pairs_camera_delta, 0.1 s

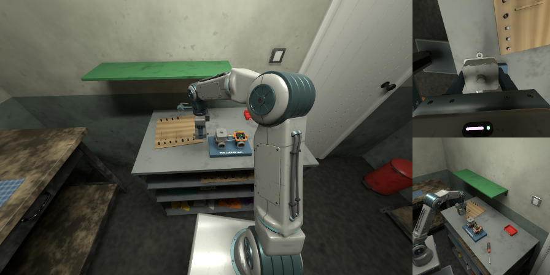R -29 -32 720, 1 70 72, -4 -72 70, 65. Camera 672, 0 -69 -72

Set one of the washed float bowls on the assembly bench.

position x=-18 y=+37 z=+35 rotation rx=+0.0 ry=-0.2 rz=+0.2 grip=-10
